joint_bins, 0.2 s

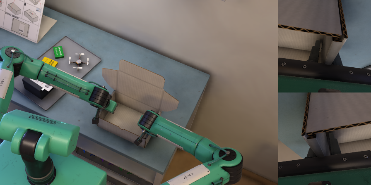R joints 86 36 -112 108 -126 63 -95, 594 -143 846, 40 2 -92, -1 100 1, 22. L joints 81 29 -105 105 53 -70 86, 593 87 846, 39 0 -92, -1 100 -1, 22. Torso joints 646. Base. Camera -258 -373 2356, 54 20 -82, 45 -89 8

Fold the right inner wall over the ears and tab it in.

128 127 128 127 128 127 128 52 128 128 128 127 128 129 127 52 127 128 128 128
